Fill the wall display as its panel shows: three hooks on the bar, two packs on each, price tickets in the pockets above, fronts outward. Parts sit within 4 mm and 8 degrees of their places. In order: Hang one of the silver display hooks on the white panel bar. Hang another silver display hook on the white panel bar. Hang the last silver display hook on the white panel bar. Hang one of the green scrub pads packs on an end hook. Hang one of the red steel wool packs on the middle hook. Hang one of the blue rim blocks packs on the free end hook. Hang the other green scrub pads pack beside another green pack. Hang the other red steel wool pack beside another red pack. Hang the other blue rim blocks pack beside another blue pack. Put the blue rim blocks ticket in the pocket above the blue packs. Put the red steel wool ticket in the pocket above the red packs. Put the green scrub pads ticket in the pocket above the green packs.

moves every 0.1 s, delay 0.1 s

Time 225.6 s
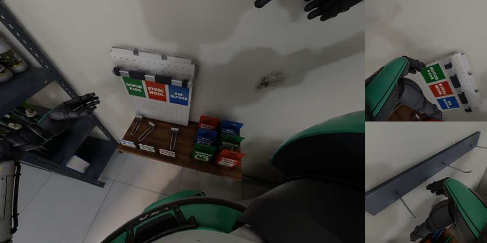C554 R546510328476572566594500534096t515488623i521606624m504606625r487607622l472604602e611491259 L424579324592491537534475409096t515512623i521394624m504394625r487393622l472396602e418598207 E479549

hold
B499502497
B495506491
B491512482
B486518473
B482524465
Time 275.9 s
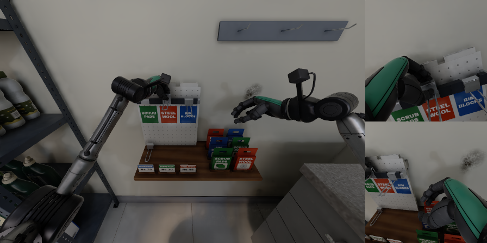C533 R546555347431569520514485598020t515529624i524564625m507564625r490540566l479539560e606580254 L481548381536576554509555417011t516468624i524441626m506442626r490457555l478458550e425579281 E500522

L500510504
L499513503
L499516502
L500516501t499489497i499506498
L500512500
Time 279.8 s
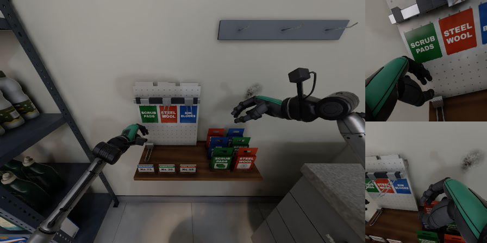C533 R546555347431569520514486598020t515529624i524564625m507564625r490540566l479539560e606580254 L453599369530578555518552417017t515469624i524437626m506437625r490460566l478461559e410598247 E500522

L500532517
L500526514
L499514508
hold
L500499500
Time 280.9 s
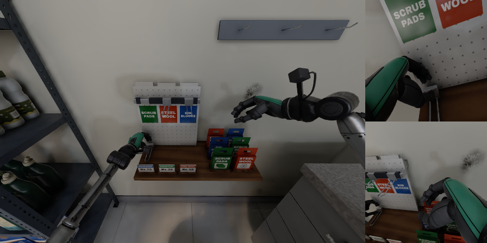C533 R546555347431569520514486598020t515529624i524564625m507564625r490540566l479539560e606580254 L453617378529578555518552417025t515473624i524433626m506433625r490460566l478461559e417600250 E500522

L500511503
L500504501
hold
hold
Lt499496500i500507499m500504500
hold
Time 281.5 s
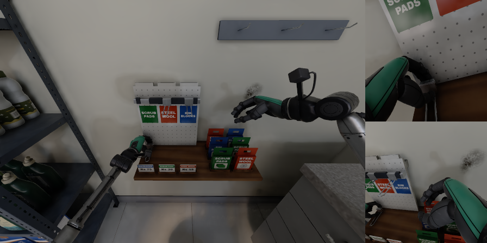C533 R546554347431569520514486598020t515529624i524564625m507564625r490540566l479539560e606580254 L453622379529578556518553417022t516472624i524434626m506435625r490460566l478461559e419601251 E500522

Lm500505500
Lt500497500i499499500m500498500
L500500499t500501500i499500500m501500500
Lt501496499i499503499m500503499r500500499l500500499
Lt501490497i499507498m500507498r500500497l501500497
Lt501485495i499509497m499508497
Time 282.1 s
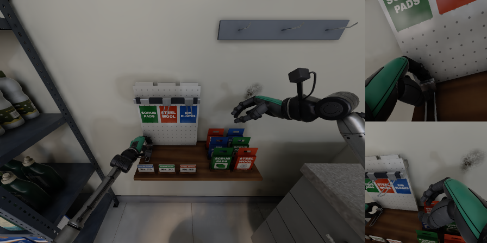C533 R546555347431569520514486598020t515529624i524564625m507564625r490540566l479539560e606580254 L453622379529578555518552417015t515468624i523438625m507438625r490460566l478461559e419601251 E500522

L500492500i499507498r500500497l501499497
L500478499i499508498r500500497l501500498
L500466498i499507498r500500497l500500498e489493503
L501459496m500506498r500500497l500500498e486492504
L502455493501502500500t502487496r500500497l500500498
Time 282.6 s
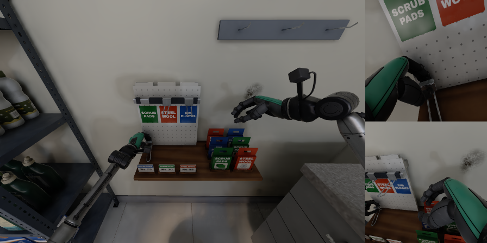C533 R546555347431569520514486598020t515529624i524564625m507564625r490540566l479539560e606580254 L453614378529578555518552417009t515465623i523442624m506441624r490460561l479461555e417600251 E500522

L503453489501503500500
L504451487501504501500i499506499r500499498l500499498
L505451485501505501500
L505451485501505501500
L505451486501505500500t501486496i499507498m500507498r499499499l500499499
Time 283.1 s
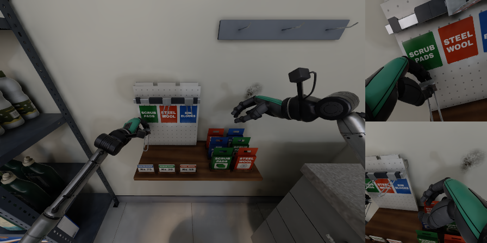C533 R546554347431569520514486598020t515529624i524564625m507564625r490540566l479539560e606580254 L455589373531577555513554417008t515465623i523442625m506441624r490459557l479460552e409595253 E500522

L504450489501504500500
L502449492500503500500
L501449496t501484494i499507497r500499499
L501448499e497478524
L501448501
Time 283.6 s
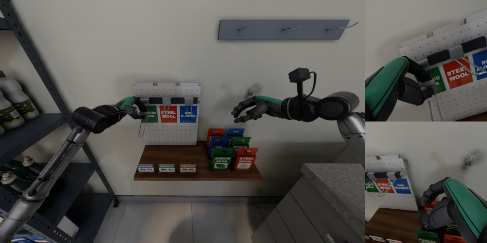C533 R546554347431569520514486598020t515529624i524564625m507564625r490540566l479539560e606580254 L457562368534577554508555417008t515465624i523443625m507442625r490458556l478459551e404586261 E500522

L500449502
L500459510
L500475523
L500494525
L499511516501500500500
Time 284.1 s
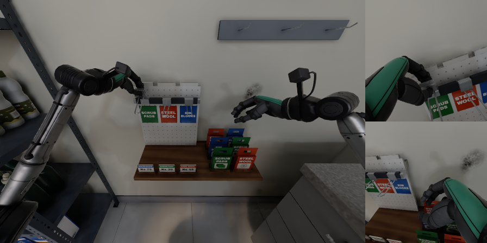C533 R546554347431569520514486598020t515529624i524564625m507564625r490540566l479539560e606580254 L457540373534577554508555417008t515465624i523443625m507442625r490458556l478459551e407574275 E500522

L499515506
L499508501
hold
hold
hold
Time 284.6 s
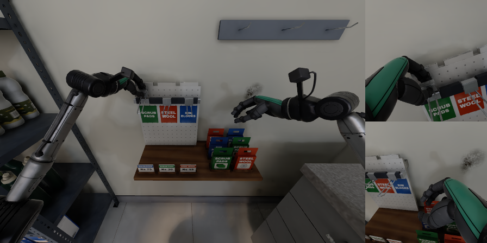C533 R546554347431569520514486598020t515529624i524564625m507564625r490540566l479539560e606580254 L457544377534577554508555417008t515465624i523443625m507442625r490458556l478459551e408575275 E500522

L500500500500499500500t502487496i499505498m499506497r500499500
L500501501t502489497i499505499m499505498
L500504500t501490497i500504499m499504498
L500506499t501491497
L500507499i500503499m500503499
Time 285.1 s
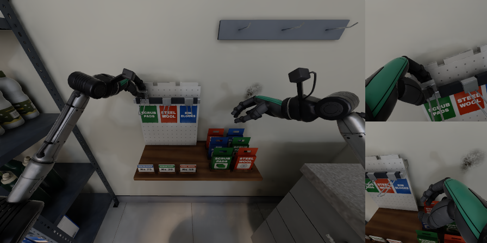C533 R546555347431569520514486598020t515529624i524564625m507564625r490540566l479539560e606580254 L457545377533577555508555417008t515466624i524442625m506442625r490457556l478459551e408576274 E500522

L500508500t501492498
L500506505
L500502510
L500500509m500503499
L500500507
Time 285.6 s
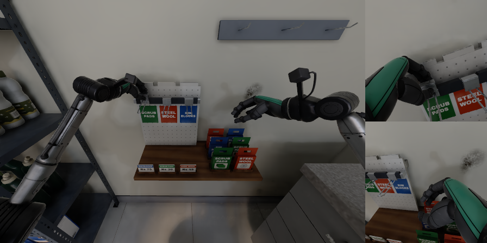C533 R546554347431569520514486598020t515529624i524564625m507564625r490540566l479539560e606580254 L457548380533577555508555417010t516467624i524441625m506442625r490457556l478459551e409577274 E500522

L500501506m500502499
Lt500491497
hold
L500502503
hold
L500504503
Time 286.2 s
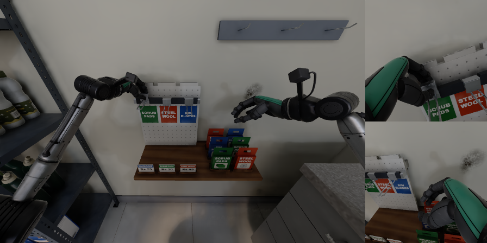C533 R546554347431569520514485598020t515529624i524564625m507564625r490540566l479539560e606580254 L457548381533577554508555417012t516468624i524441626m506442625r490457556l478459551e410576275 E500522

L499507503
L499510503
L499513502
L499514501
L499514501
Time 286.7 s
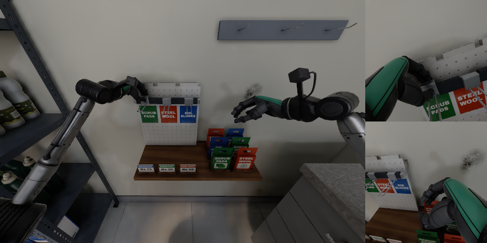C533 R546554347431569520514485598020t515529624i524564625m507564625r490540566l479539560e606580254 L457551380533577554508555417011t516468624i524441626m506442625r490457556l478459551e409578274 E500522

L500511500
L500508500
L500506500t498492498
Li498507498
hold
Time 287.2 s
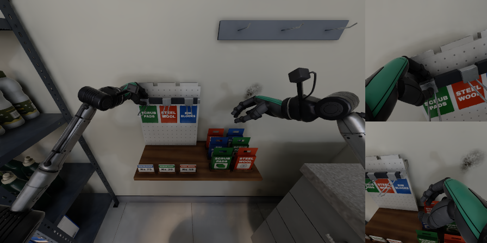C533 R546554347431569520514485598020t515529624i524564625m507564625r490540566l479539560e606580254 L457555380534577555509556417011t516465623i524439626m506440626r490457556l478459551e409580272 E500522

hold
Lt499497499i500504499m500502499
Lt501500500i501500500m500501500
Lt500501500i500499500m500499500
Lt500502500i500499500m500498500
R506502504 L500495500
R516507510499499499500 L499484499m500499500
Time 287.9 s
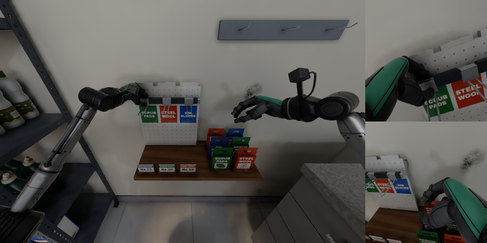C533 R546554347431569520514486598020t515529624i524564625m507564625r490540566l479539560e606580254 L457555380533577555508555417013t517466623i524437626m506439626r490457556l478459551e409580271 E500522

R526512517498498497500 L496475492m500499500
R534514522497497497500 L490475480
R537515524497497497500 L485481469t499500501i500499500m500498500r500501502l500501502
R538516524497498497500 L483490461499499501500i499500499r500500504l501502505
R535520522498498496500 L478500461498498506500t499501501m500499500r500501505l500501504e472498475
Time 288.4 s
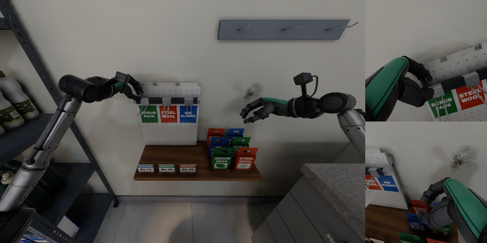C533 R560561356433573514509489599020t515529624i524564625m507564625r490540566l479539560e606577256 L453545372533577555509556417015t516468623i524437626m507438626r490457557l478459551e404578270 E500522

R531525520498498497500 L467508468496497512500r500501503
R522531514499499498500 L459512474494496515500r500503504l500500502
R512537508 L456514477493496516500
R505536503500500499500 L460513479494497515500r500501503
R501531500 L467510483495497513500t500501500r500500502l500500502
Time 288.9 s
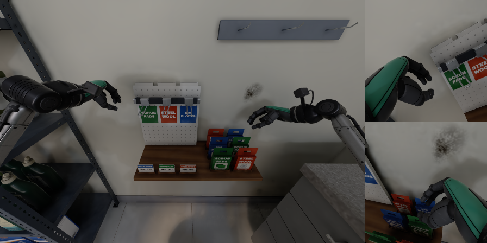C533 R574576365436576510506492600020t515529624i524564625m507564625r490540566l479539560e605577259 L434549355513585551503551414017t515469624i523437625m507437626r490460563l478460557e389574256 E500522

R500521499 L478506489496498509500
R500509500 Lr500499501
R501502500 L498501499l501500501
Lr500500501
hold
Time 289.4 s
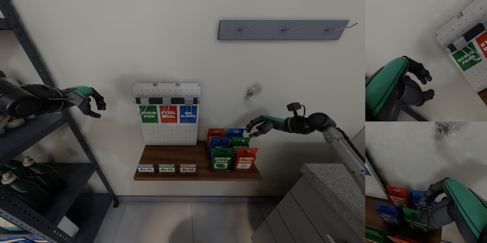C533 R575586366436576510505492600020t515529624i524564625m507564625r490540566l479539560e604580257 L424553350501588547499547412017t515469624i523437625m507437626r490460566l479460559e384571249 E500522

R499505500 Lt500505500i500494500m500495500l500501501
R499515500500501499500 Lt500511500i500489500m500489500
R500522500 Lt500516500i500485500m500485500
R500522500 Lt500518500i500483500m500483500
R500515500 Lt500518500i500483500m500483500
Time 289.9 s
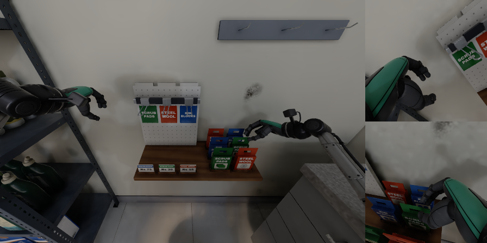C533 R575593366437577510506492599020t515529624i524564625m507564625r490540566l479539560e603582255 L424553350501589546499546411044t515482625i523424625m507424626r490460566l479461560e384571249 E500522

R500507500 Lt500518500i500483500m500483500
Lt500516500i500483500m500483500
Lt500512499i500491500m500488499
Li500495499
hold
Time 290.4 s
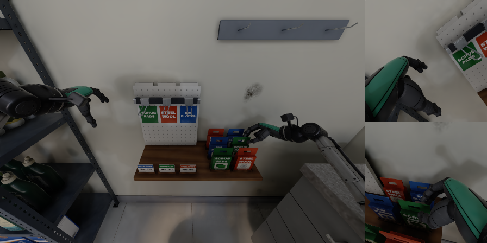C533 R575596366437577510506492599020t515529624i524564625m507564625r490540566l479539560e602583255 L424553350501589547499547411094t515508624i524400626m507398625r490460566l479461560e384571249 E500522

Rt500503500i500497500m500497500 Lt500501500i500498500
Rt500505500i500495500m500495500
Ri500495500m500495500
Rt500504500i500494500m500495500
Rt500504500i500495500m500495500
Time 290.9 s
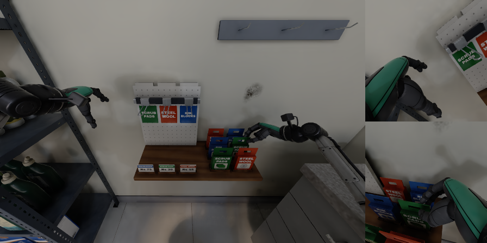C533 R575595366437577510506492599010t515534624i524559626m507559625r490540566l479539560e602583255 L424553350501589546499547411096t515509624i524398625m507398625r490460566l479461560e384571249 E500522

Rt500504500i500494500m500494500
Rt500504500i500494500m500494500
Rt500504500m500495500
R500498499t499500500i500498499m500499499
R500487500t501509497i499495498m499496497r500500499l500500498
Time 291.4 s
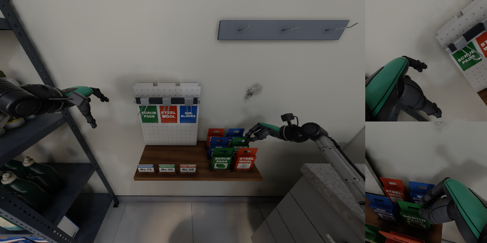C533 R575595366437577510506492599000t515538625i524552626m507552626r490540566l479539560e602583255 L424553350501589547499547411096t515509624i524398625m507398625r490460566l479461560e384571249 E500522

R500474500t502519492i498492496m499492495r500500497
R500461500t503524489i497489495m499489494l501500497
R499452500r500500497
R500447500i497488495m498489494r500500497l501501497
R500447500r500500497
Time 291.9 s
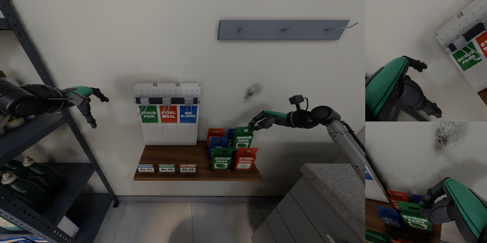C533 R575577366437577510506492599000t515540624i524551625m507552625r490540563l479539557e604578258 L424553350501589547499547411096t515509624i524398625m507398625r490460566l479461560e384571249 E500522

R497448498r500500497l500500498
R492451496i495490495r500500497l500500498
R479462489
R465475482i496489495r500501498l500501498
R457488478
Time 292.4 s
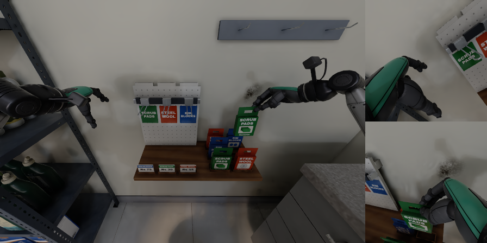C533 R568553362437577510506492599000t515540623i523552625m504552625r490540559l479540553e606569265 L424553350501589546499546411096t515509624i524398625m507398625r490460566l479461560e384571249 E500522

R455497476
R454501476t503522491r499501499l500501499
R453501476500499501500
R452501478
R451501481r500501499
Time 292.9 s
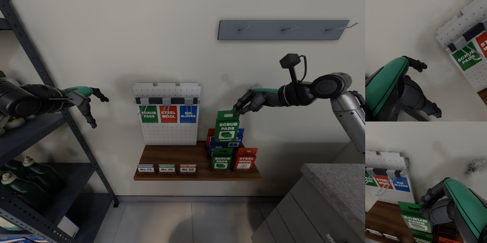C533 R544552350437577511506491599000t515540624i524551625m504552625r490541557l478541552e604573263 L424553350501589546499546411096t515509624i524398625m507398625r490460566l479461560e384571249 E500522

R450501485
R449501489
R449501495
R448502498
R448503500
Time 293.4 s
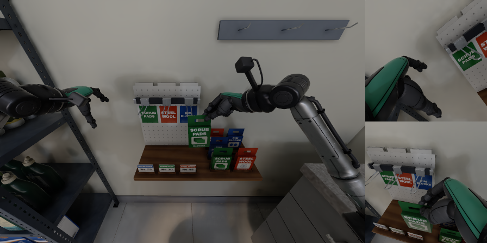C533 R516553344437577510506492599000t515540624i524551625m504552625r490542556l478542551e595576271 L424553350501589546499546411096t515509624i524398625m507398625r490460566l479461560e384571249 E500522

R448502501
R448502501500500501500
R448502501
R449502501i496487495r500501499
R449502501e465493515
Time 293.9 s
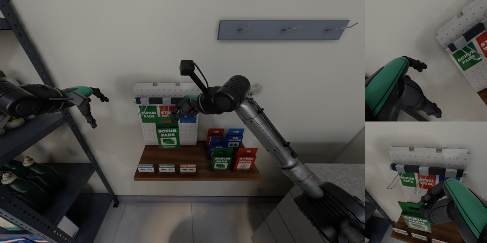C533 R488554344436576510506492600000t515540624i524551625m504552625r490542556l478542551e577576282 L424553350501589546499546411096t515509624i524398625m507398625r490460566l479461560e384571249 E500522

R451503504e468490514
R455503508e475483514
R465503512e481483511
R477502514
R489502509
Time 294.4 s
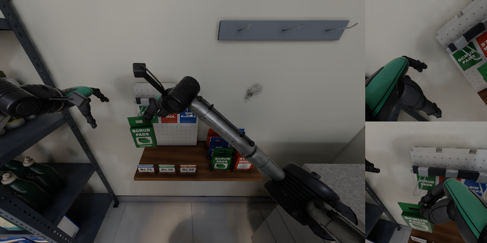C533 R465556348437577510506492600000t515539624i524551626m504551625r490543556l478542551e562569289 L424553350501589547499547411096t515509624i524398625m507398625r490460566l479461560e384571249 E500522

R498500504
hold
hold
hold
R500500500
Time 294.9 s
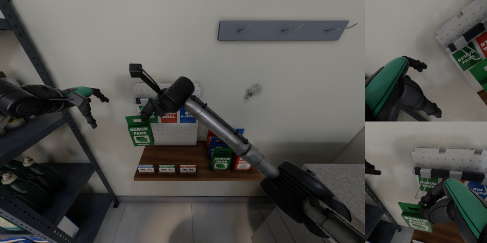C533 R463556350436576510506492599000t515539624i524551626m504551625r490543556l478542551e559568290 L424553350501589546499546411096t515509624i524398625m507398625r490460566l479461560e384571249 E500522

R500500503499501501500
R500500507499502504500i496487493m501490495
R500499511499502505500
R500499514500502504500t503523490i496487494
R500499515
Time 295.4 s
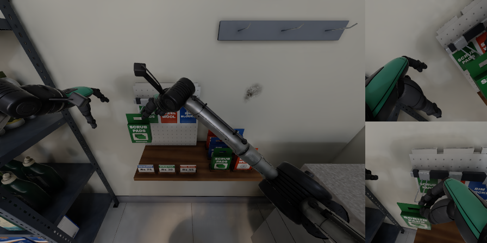C533 R463556354432573511509494599000t515539624i524550625m506552625r490543556l478542551e558569289 L424553350501589546499546411096t515509624i524398625m507398625r490460566l479461560e384571249 E500522

R500500514m500491495
R500501515
R500501519
R500502520
R500503517m498492496
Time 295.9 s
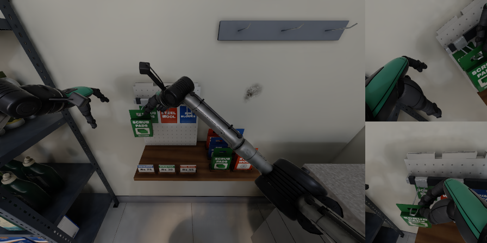C533 R462557363432573511509493599000t515539624i525550625m508552625r490543556l478542551e556567290 L424553350501589547499547411096t515509624i524398625m507398625r490460566l479461560e384571249 E500522

R500502511
hold
Rm498491496
R501500500
hold
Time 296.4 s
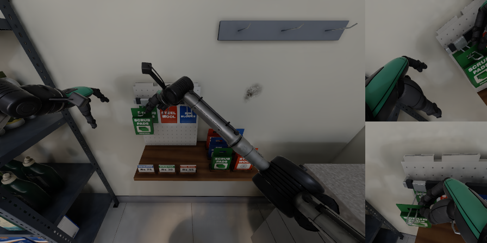C533 R462557366432573511509493599000t515539624i525550625m507553626r490543556l478542551e554566291 L424553350501589547499547411096t515509624i524398625m507398625r490460566l479461560e384571249 E500522

R500500500499501500500t504524489m499489494
R500500499499502500500
R500499499498502499500
R501500500498502499500
R500499500498502499500
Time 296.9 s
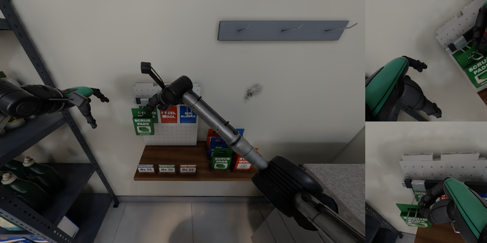C533 R462558366433573511512495599000t515539624i525550625m507552625r490543556l478542551e554565291 L424553350501589546499546411096t515509624i524398625m507398625r490460566l479461560e384571249 E500522

R500500500498502499500
R500499500498502499500
R500499499498502499500
hold
hold
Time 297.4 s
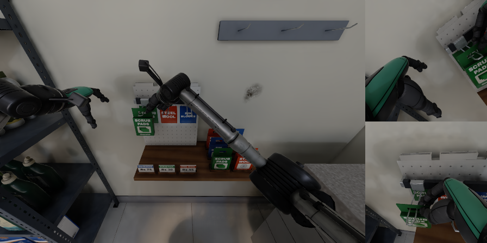C533 R463558366435575511515499599000t515539624i525550625m507552625r490543556l478542551e552564292 L424553350501589546499546411096t515509624i524398625m507398625r490460566l479461560e384571249 E500522

hold
Rt502512495i497493497m499495497
Rt500499500i500499500m500499500
Ri500501500m500501500
Rt500499500i500502500m500502500
Rt500499500i501504501m500503500
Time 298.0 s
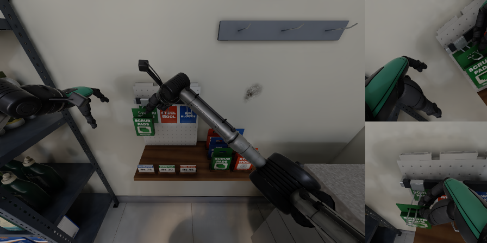C533 R463558366435575511515499599000t515537624i525551626m507553626r490543556l478542551e552564292 L424553350501589546499546411096t515509624i524398625m507398625r490460566l479461560e384571249 E500522

Rt500498500i500503500m500503500
Rt500495500i500508500m500507500r500499504l500499502
Rt500496500i499507499m500505500l501497503
Rt500498500r500498507l501498505
hold
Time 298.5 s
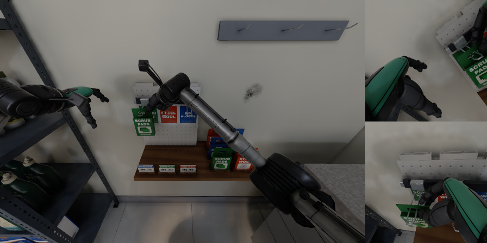C533 R463558366435575511515499599011t515533624i525558625m507560626r490542559l478540553e552564292 L424553350501589546499546411096t515509624i524398625m507398625r490460566l479461560e384571249 E500522

R503493500r500501503l500499503
R508481499r500500502l500500502
R518474495r500500502l500500502e512489504
R531475490r500499502e527490503
R542481486500499499500l500500501e537497499 L509500498
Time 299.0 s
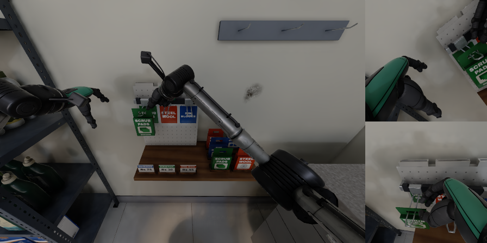C533 R467551366435575511515499599013t515532624i524561625m507561626r490541564l479539558e554561293 L424553350501589546499547411096t515509624i524398625m507398625r490460566l479461560e384571249 E500522

R549489485501498499500e540505493 L523502496
R552496485501498499500e541510488 L536504494
R553500485501497499500e542511484 L545504493
R552501485501496499500 L550506493
R553501485502497498500 L551506493
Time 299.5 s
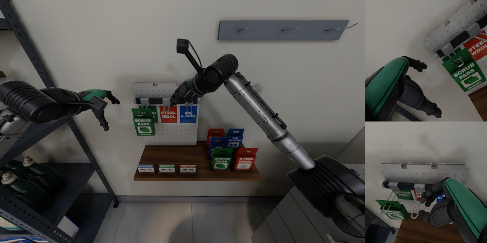C533 R492546358435575511513496599013t515532624i524561625m507561626r490540566l478539559e576564288 L438554348501588547499547412096t515509624i524398625m507398625r490460566l479461560e388573255 E500522

R553502485502497498500 L543511496
R553502485501497498500 L528518503
R552504487501497499500 L515520509
R551507489501497499500 L506515513
R552511491 L502508515
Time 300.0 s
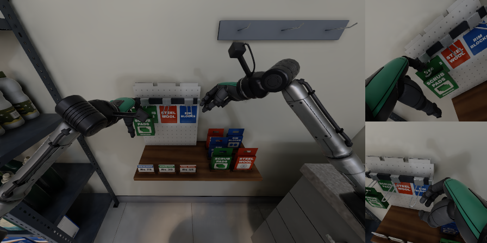C533 R520547351437577511508493599013t515533624i524561625m507561626r490540566l478539559e596568275 L456561348501588547499547412096t515509624i524398625m507398625r490460566l479461560e398579263 E500522

R552515494500498499500 L500502517
R551518497e527500465 L500499518
R550521499 L500498518
R549522499 L500499513
R549522499 L500499506
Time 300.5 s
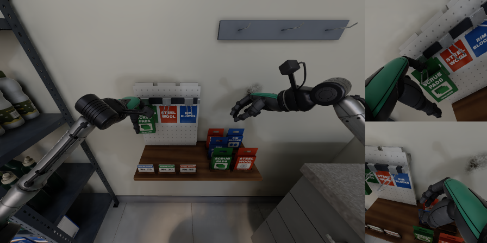C533 R548556348437577510506492599013t515532624i524561625m507561626r490540566l478539559e611569256 L457563357501589546499546411096t515509624i524398626m507398625r490460566l479461560e401578267 E500522

R547524499
R544527500
R535533500
R521539500
R509541500
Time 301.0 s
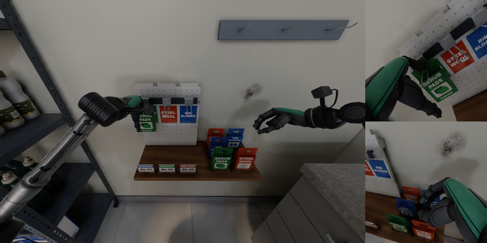C533 R572570348437577510506492600013t515533624i524561625m507561626r490540566l478539559e617570243 L457563359501588547499547412096t515509624i524398626m507398625r490460566l479461560e402578268 E500522

R503536500
R500525499
R499511499
hold
hold
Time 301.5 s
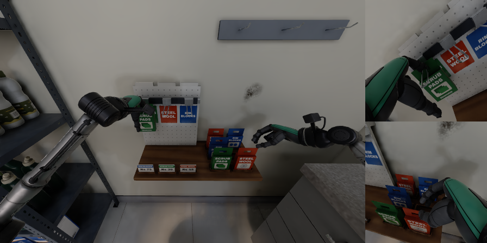C533 R575586348437577510506492600013t515533624i524561625m507561626r490540566l478539559e615576238 L457563359501588547499547412096t515509624i524398626m507398625r490460566l479461560e402578268 E500522

hold
hold
hold
hold
R501510500t500497500i499504500m499504499 L499499503500501500500
